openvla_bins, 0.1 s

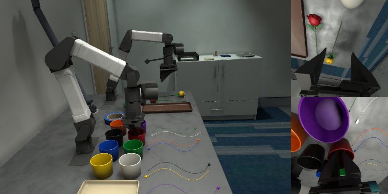R -35 149 870, 5 99 16, 99 -3 -14, 13. L 101 -116 1365, 5 95 30, 2 -30 95, 75. Camera 454, -7 -95 -32

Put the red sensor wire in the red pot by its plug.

127 125 127 128 128 129 44 128 128 128 128 128 128 255
